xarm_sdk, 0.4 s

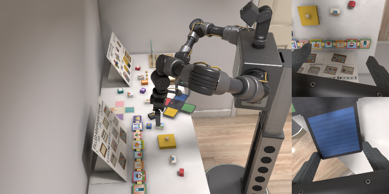R 428 -316 32, 0 0 -100, 96 -28 0, 84. L 489 340 368, 0 0 -100, 0 100 0, 110. Base. Camera 319 1438 1321, 17 -78 -60, -98 -19 -2
right.set_servo_cartesian([427.9, -316.2, 31.8, 179.9, -0.1, 73.6])
right.set_gripper_position(652)
left.set_servo_cartesian([488.7, 340.5, 368.1, -180.0, 0.0, 180.0])
left.set_gripper_position(850)
base.move(0.0, 0.0, 0.0)

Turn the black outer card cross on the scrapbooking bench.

right.set_servo_cartesian([420.3, -341.5, 13.5, 180.0, -0.1, 61.9])
right.set_gripper_position(623)
left.set_servo_cartesian([488.4, 340.7, 368.0, -180.0, 0.0, 180.0])
